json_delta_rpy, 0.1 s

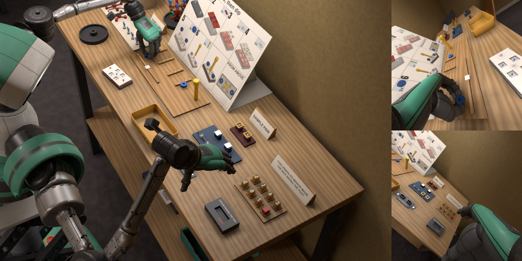R 365 -472 262, 0 0 -100, 100 0 0, 96, tips 15 -12 123, 21 106 124, 4 106 125, -13 107 122, -28 104 102. L 662 236 25, -1 0 -100, -20 98 1, 19, tips 15 -27 124, 24 -64 126, 6 -59 125, -10 -40 66, -22 -39 60. Base. Camera -129 -1064 1292, 41 52 -75, 79 -61 1

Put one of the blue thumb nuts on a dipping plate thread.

{"left": {"position": {"x": -0.8, "y": -0.5, "z": 4.9}, "rotation": {"roll": 0.0, "pitch": 0.0, "yaw": 0.2}, "grip": 0.18, "middle": {"middle_x": 0.0, "middle_y": 1.2, "middle_z": 0.1}}}
